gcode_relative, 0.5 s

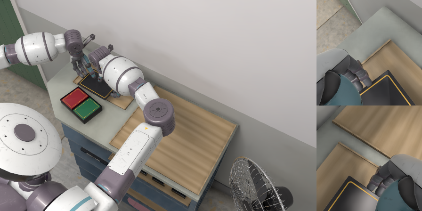R 698 264 968, -2 51 -86, 10 -86 -51, 76, tips 22 10 153, 30 106 155, 6 106 155. L 693 401 969, 0 -51 -86, -5 -86 51, 75, tips 21 -10 153, 30 -104 154, 6 -106 154. Base. Camera 6 -549 2267, 47 33 -81, 61 -79 3

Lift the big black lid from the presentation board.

T1 G91 G1 X42.2 Y-2.3 Z-41.0 A-0.1 B0.1 C1.9 S60.8
T2 G91 G1 X37.4 Y-3.0 Z-41.8 A-0.1 B0.0 C1.9 S60.7
T2 M100 (index) 0.1 -0.8 1.0
T2 M100 (middle) 1.1 0.5 0.3
